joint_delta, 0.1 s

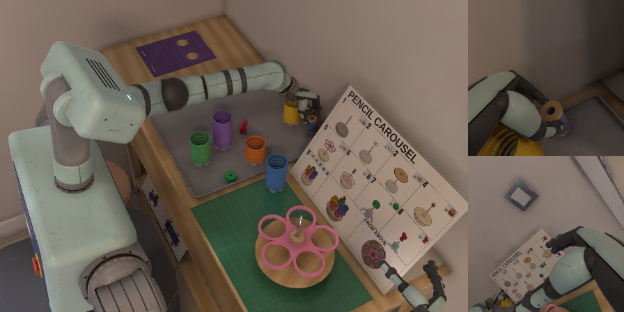R joints 10 79 29 97 -75 66 -131, 495 -403 367, 24 97 -7, 90 -25 -37, 81, tips 13 -10 103, 18 89 104, 3 90 105. L joints 70 31 -30 39 76 -57 34, 746 212 50, 4 -41 -91, -100 -9 -1, 12, tips 13 -21 104, 13 -55 105, 6 -37 57. Torso joints 209. Base. Camera 49 -641 1116, 30 58 -75, 89 -45 1

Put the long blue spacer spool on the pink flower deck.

R499500501501500500500500 L496523499563495459562488t501487497i502513496m500500499
